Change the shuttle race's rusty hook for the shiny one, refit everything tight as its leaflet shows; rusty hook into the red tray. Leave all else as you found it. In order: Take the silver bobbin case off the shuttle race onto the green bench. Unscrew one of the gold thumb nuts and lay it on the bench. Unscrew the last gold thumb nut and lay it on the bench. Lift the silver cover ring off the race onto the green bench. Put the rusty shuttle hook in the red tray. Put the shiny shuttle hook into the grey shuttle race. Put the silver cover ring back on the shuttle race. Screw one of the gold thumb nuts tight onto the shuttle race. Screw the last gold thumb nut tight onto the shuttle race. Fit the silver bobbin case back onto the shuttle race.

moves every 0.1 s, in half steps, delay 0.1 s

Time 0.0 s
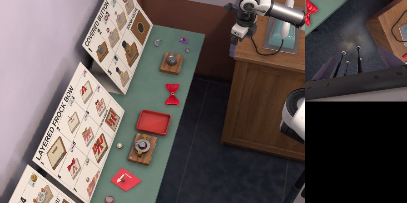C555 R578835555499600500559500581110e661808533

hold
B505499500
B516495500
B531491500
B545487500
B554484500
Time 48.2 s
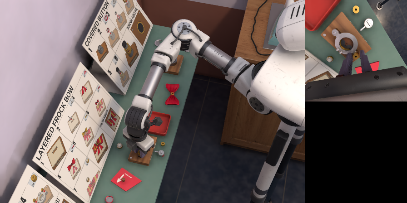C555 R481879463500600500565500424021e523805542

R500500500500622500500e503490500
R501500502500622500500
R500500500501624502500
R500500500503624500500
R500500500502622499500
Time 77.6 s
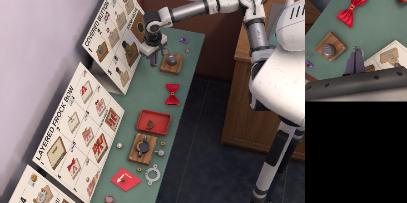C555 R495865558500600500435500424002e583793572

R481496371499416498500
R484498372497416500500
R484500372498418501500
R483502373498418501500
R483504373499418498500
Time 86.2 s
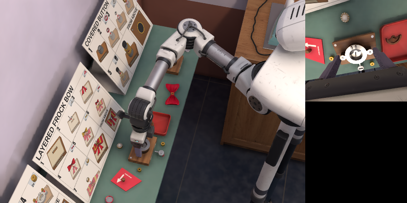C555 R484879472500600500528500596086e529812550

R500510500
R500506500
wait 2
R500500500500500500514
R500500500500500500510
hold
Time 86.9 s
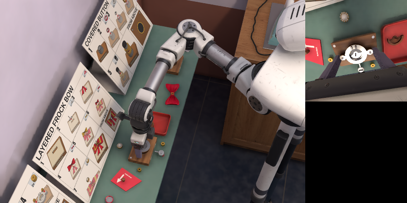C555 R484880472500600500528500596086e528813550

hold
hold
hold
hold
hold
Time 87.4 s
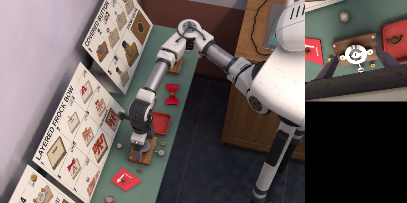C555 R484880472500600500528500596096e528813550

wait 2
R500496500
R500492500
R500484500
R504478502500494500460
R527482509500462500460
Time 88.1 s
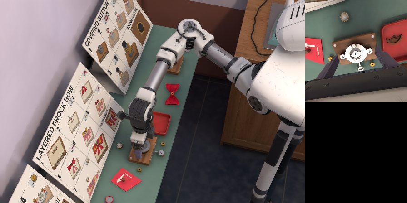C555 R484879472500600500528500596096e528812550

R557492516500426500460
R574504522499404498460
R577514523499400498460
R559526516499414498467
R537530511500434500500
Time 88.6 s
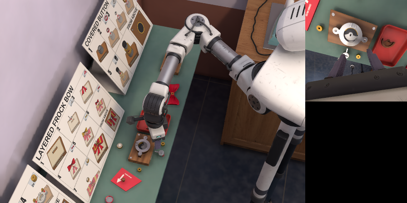C555 R498877476500600500466500594056e537813557

R519520505500462500500
hold
hold
hold
hold
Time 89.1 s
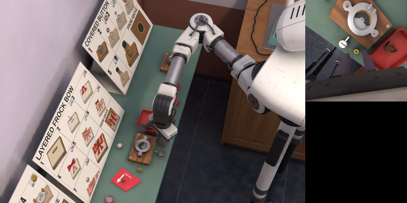C555 R503881477499600500439500579025e540815560

hold
R500522500
R498540501
R498538501
R500520500
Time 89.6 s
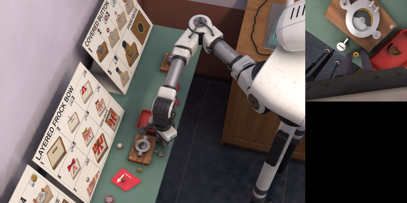C555 R503886477500600500439500579024e539817560

R502508499
hold
hold
R500500500500498500476
hold
hold
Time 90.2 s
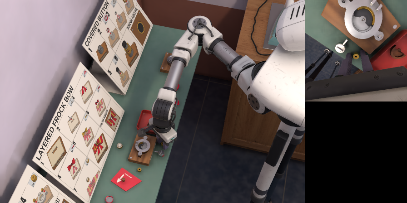C555 R503888477500600500439500579024e539819560

hold
hold
hold
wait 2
R500486500
R497468500
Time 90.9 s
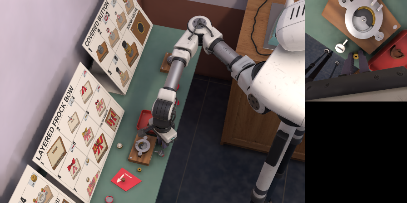C555 R503888477500600500438500579014e539819560

R487452503
R469444507
R448452511502498499500
R433468513
R436488510500498500500
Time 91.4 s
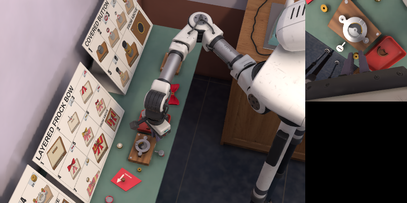C555 R495876479500600500438500578014e539813559

R451500509
R471504505
hold
hold
hold
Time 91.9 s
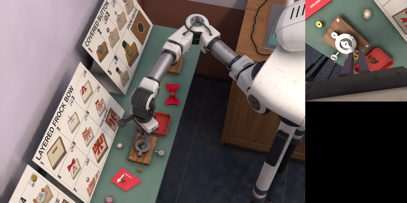C555 R486876480500600500437500578014e535813556

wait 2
R500502500
R500504500
R500508500
R500512500
R500512500
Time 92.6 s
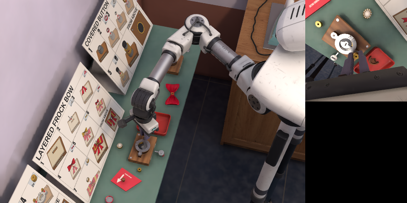C555 R486877480500600500437500578014e535813556

R500510500
R500506500
hold
hold
R500504500500550500500e499504498
R500504500500600500500
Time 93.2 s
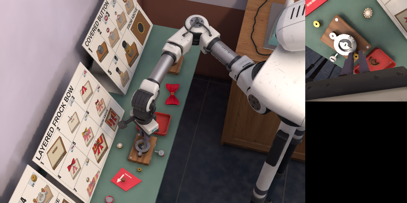C555 R486879480500600500437500578014e535814556

R500504500500624500500
R500504500500624500500
R500502500501626502500e499496498
R500502500503626500500
R500502500500626500500
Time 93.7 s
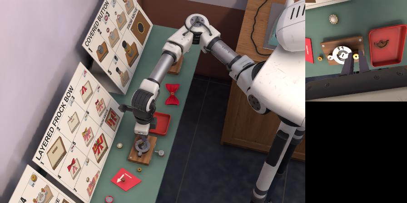C555 R486879480500600500532500595014e535813556

R500502500500626500500
R500502500500626500500
R500502500500624500500
R500502500502624499500
R500502500502626499500
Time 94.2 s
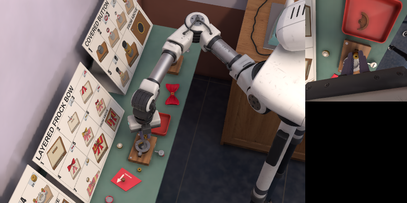C555 R486879480500600500599500512014e535810556

R500502500501626502500
R500502500501624502500
R500502500502624499500e497494497
R500502500502626499500
R500502500500626500500
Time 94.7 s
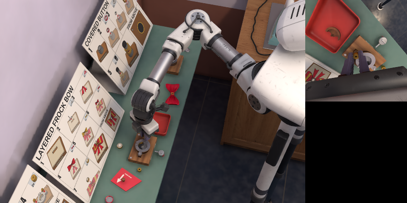C555 R486879480500600500554500416014e535806555

R500502500501624502500
R500502500503624500500
R500502500503626500500
R502502499500626500500
R502502499500624500500
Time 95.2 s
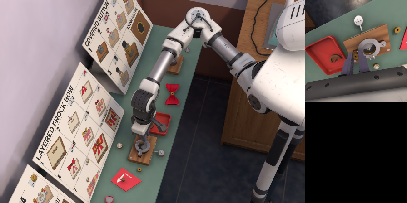C555 R486879480500600500448500415014e536802554

R502502499502624499500
R502502499502616499514
R500502500502576499507
R500502500500530500500
hold
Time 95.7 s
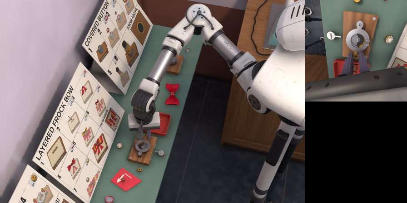C555 R486879480500600500400500496014e536796552

hold
hold
R500500500
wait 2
R500500500500452500500
R500500500500402500500e498528507
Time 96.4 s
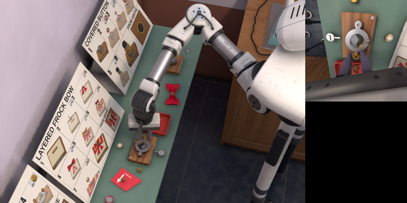C555 R486879480500600500400500498021e536796552

R500500500500378500500
R500500500499376498500
R500500500499376498500
R500500500500376500500
R499500498498376501500
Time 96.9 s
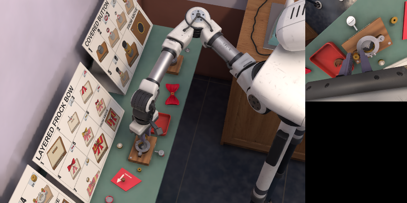C555 R486879480500600500447500415021e535802554

R499500498500376500500
R500500500500376500500
R500500500499376498500
R500500500499376498500
R500500500499378498500
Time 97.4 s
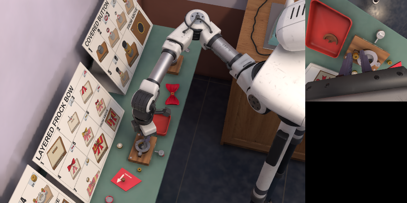C555 R486879480500600500553500415021e535806555

R500500500498378501500
R500500500498376501500
R500500500500376500500
R500500500499376498500
R500500500499376498500
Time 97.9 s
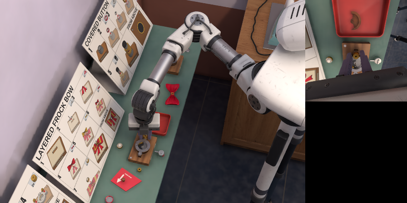C555 R486879480500600500600500509021e535810556

R500500500500376500500
R500498500500376500500
R500498500500376500500e500518503
R500500500500378500500
R500502500500386500479
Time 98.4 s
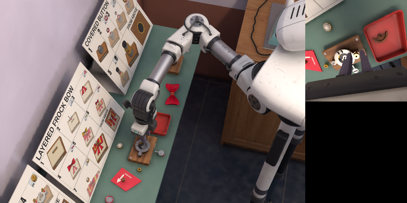C555 R486879480500600500536500593021e535813556

R500500500499426498500
R500500500500470500500
hold
hold
hold
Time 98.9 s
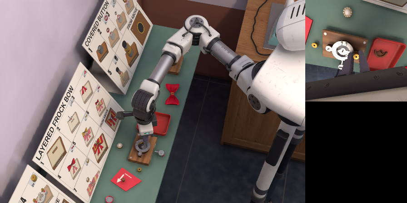C555 R486879480499600500482500598014e535814556

R500500500499508498500
R500500500500548500500
R502500499500594500500
R502500499500618500500
R502500499500624500500
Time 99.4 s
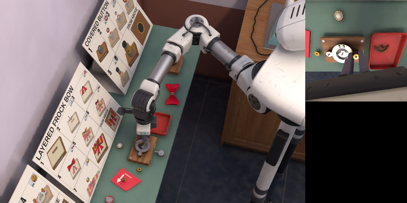C555 R486879480500600500515500599014e535813556

R502500499500624500500
R502500499500624500500
R502500499500624500500
R500500497502624499500
R500500497502622499500e497494497
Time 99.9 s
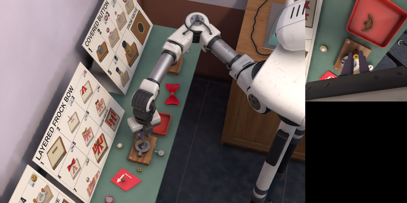C555 R486879481500600500595500530014e535810556

R500500497501622502500
R499500498501624502500
R499500498501624502500
R499500498500624500500
R499500498500624500500
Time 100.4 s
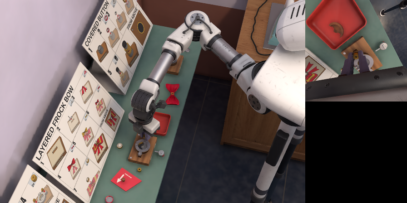C555 R486879480500600500570500428014e535807555

R499500498501624502500
R499500498501624502500
R499500498503624500500
R500500500502624499500e499486496
R500500500501624502500
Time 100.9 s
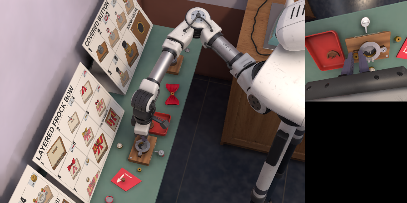C555 R486879480500600500467500406014e536802554

R500500500501624502500
R500500500500622500500
R500500500500614500514
R500500500502574499507
R500500500502530499500
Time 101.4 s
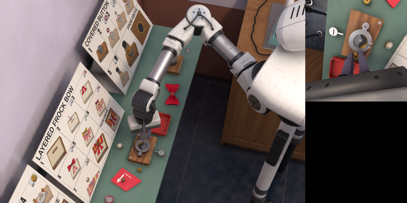C555 R486879480500600500401500485014e536797553

R500500500500506500500
hold
hold
hold
hold
R500500500500450500500
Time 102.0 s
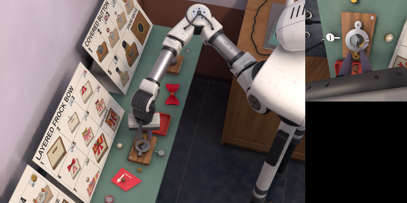C555 R486879480500600500400500499021e536797552

R500500500500402500500
R500500500500378500500
R500500500499376498500e499528508
R500500500499376498500
R500500500500376500500
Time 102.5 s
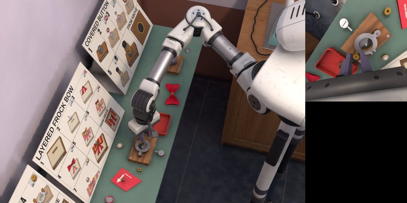C555 R486879480500600500430500429021e535801554

R499500498498376501500
R500500500500376500500
R500500500500376500500
R500500500499376498500
R500500500499378498500
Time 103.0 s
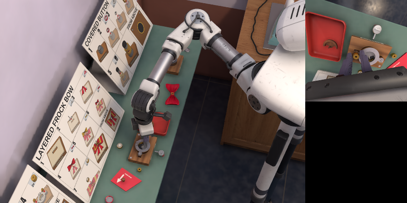C555 R486879480500600500533500405021e535805555

R500500500499378498500
R500500500500376500500
R500500500498376501500
R500500500499376498500
R500500500499376498500
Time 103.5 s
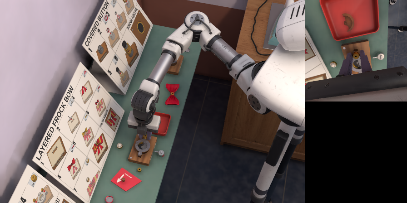C555 R486879480500600500599500487021e535809556

R500500500500376500500
R500500500500376500500
R500500500499376498500
R500500500499376498500
R500500500500378500500
